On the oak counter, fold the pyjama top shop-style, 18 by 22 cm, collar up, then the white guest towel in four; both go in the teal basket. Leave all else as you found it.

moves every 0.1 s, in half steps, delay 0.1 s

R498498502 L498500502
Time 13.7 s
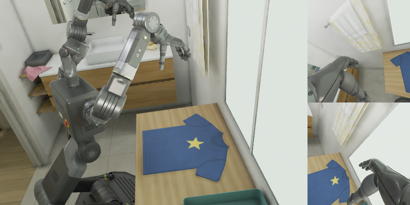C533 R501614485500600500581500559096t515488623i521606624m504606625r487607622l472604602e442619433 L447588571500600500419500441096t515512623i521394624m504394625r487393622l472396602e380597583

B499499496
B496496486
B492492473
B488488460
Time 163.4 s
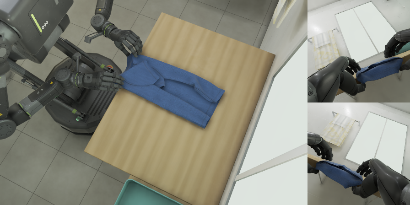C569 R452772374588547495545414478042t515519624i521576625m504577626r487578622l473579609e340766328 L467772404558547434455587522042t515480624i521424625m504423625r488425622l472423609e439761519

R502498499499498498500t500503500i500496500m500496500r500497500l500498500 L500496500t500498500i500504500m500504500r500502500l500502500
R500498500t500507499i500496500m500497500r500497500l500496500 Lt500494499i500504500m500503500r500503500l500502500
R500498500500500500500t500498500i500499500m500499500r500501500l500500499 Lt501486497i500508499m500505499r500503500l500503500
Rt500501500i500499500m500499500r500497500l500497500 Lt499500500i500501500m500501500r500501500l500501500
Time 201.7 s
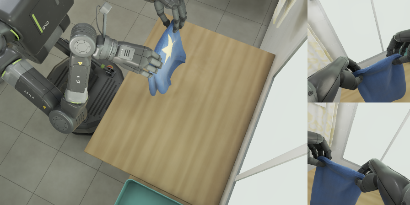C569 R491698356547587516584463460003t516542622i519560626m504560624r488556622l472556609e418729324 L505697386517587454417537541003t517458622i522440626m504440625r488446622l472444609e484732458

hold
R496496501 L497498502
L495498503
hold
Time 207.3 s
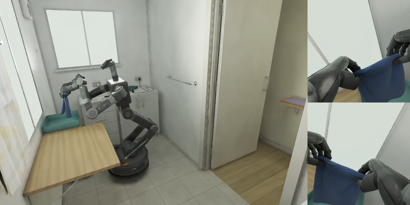C519 R276605654482587454416462461003t516542622i519560626m504560624r488556622l472556609e297637729 L290604623454587516585537538003t517458622i522440626m504440625r488446622l472444609e359639594

hold
hold
hold
hold
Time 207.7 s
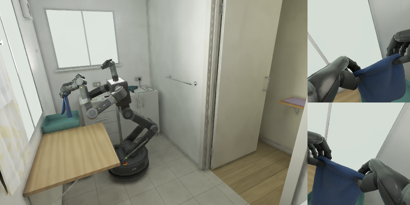C519 R276605654482587454416462461003t516542622i519560626m504560624r488556622l472556609e297637729 L290604623454587516585537538003t517458622i522440626m504440625r488446622l472444609e359639594

hold
hold
hold
hold
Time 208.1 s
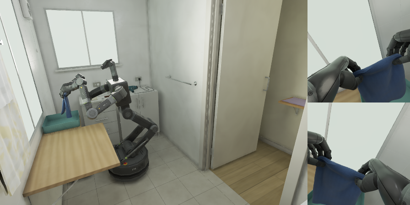C519 R276605654482587454416462461003t516542622i519560626m504560624r488556622l472556609e297637729 L290604623454587516585537538003t517458622i522440626m504440625r488446622l472444609e359639594

hold
hold
hold
hold
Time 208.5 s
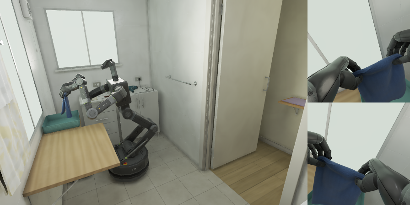C519 R276605654482587454416462461003t516542622i519560626m504560624r488556622l472556609e297637729 L290604623454587516585537538003t517458622i522440626m504440625r488446622l472444609e359639594

hold
R490500497499500504500 L490502497499500504500
R477504495498500508500 L477504493498500506500
R467508492496500507500 L467508492496500507500
R465510491496500507500 L465508491495500509500
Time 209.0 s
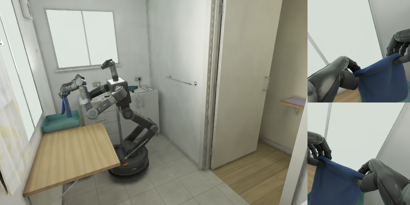C519 R274605653480586454417460461003t516542622i519560626m504560624r488556622l472556609e298637730 L288605623452587515584539538003t517458622i522440626m504440625r488446622l472444609e359640594

R465510491495500509500 L465510491497498510500
R465510491495500509500 L465510491497498510500
R463510490495500509500 L465510491496500511500
R463512490495500509500 L466512489494500511500
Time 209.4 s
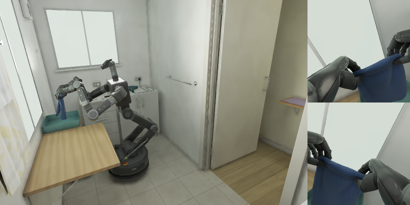C519 R266607651475584451419454462003t516542622i519560626m504560624r488556622l472556609e298640732 L279607620447584513581545537003t517458622i522440626m504440625r488446622l472444609e360643595

R463512490494500511500 L464514488495500509500
R462514488494500511500 L464514488497500510500
R462516488495500509500 L464514488496500511500
R464516487495500509500 L464516487494500511500
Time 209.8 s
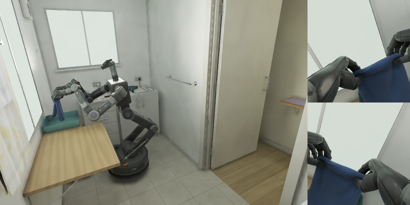C519 R257610648470580448423448464003t516542622i519561626m504560624r488556622l472556609e300643734 L271610618442581510578552536003t517458622i522440626m504439625r488446622l472444609e361645596

R466516487495500509500 L464518487495500509500l500501500
R467518485495500509500 L467516485497498510500
R465518485494500511500 L465518485496498511500
R464522482494500511500 L464522482496500511500t502475488
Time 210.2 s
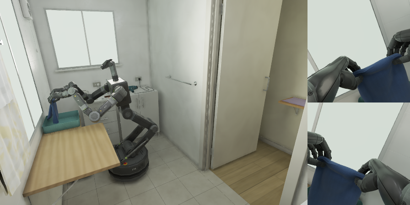C519 R249614645465577446426442465003t516542622i519561626m504560624r488556622l472556609e301646734 L263614615436577508574558534003t517457622i522440626m504439625r488446622l472444609e362648597

R464524482496502511500 L464524482495500509500r500501500
R464526482497502510500 L464524482495500509500
R469524486495500509500 L469526486497500510500i498520492
R476526490496500507500 L476526488498500508500
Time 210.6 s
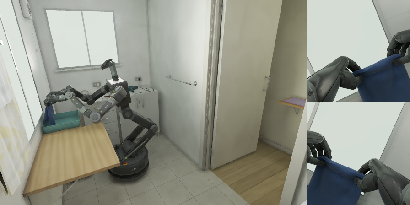C519 R241620641460572444430436467003t516543622i519561626m504560624r488556622l472556609e303649733 L255619611431573505570564532003t517457622i522439626m504439626r487446622l472445609e363651598

R487526494 L487526494498500506500i499521492m501510495
R497522497 L496522499
R500522500 L502524501m500510496
R502522501 L504520501t502475487
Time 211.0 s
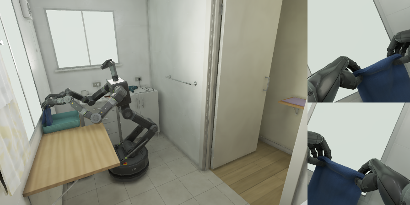C519 R237625639458570443432433468003t516543622i519561626m504560624r488556622l472556609e304651733 L251625609429570505568567531003t517457622i523439626m505439626r487447622l472445609e365654599

R507520504 L507518504
R515516507e504510514 L513516506501500498500
R525512512501500496500e505510518 L525514512501500496500e514510494
R536512518502500492500 L537512516502500492500
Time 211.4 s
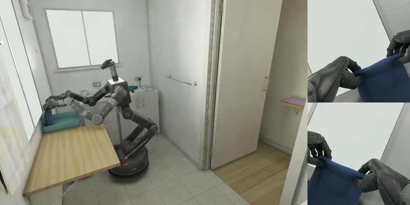C519 R238630640458570443432433469003t516543622i519561626m504560624r488556622l472556609e306654735 L252630610429570505568566532003t518457622i523439626m503439626r487447622l472445609e367657600

R542512520503500490500 L542512520502500492500
R542516520505500491500 L540514519505500491500
R536516518505500491500 L536518518505500491500
R534522517506500489500 L535522515506500489500
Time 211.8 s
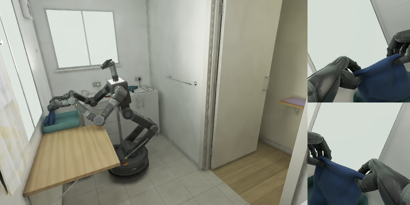C519 R246633643461574444429438467003t516543622i519561626m504560624r488556622l472556609e308657738 L260633613433574506571562533003t517457622i523439626m503439626r487447622l472445609e371660599

R534526517506500487500 L535526515506500487500
R533528515506500487500 L533528515506500487500
R531528514506500487500 L532530517506500487500r500501500l500501500
R531530514507498485500 L531530514505500485500
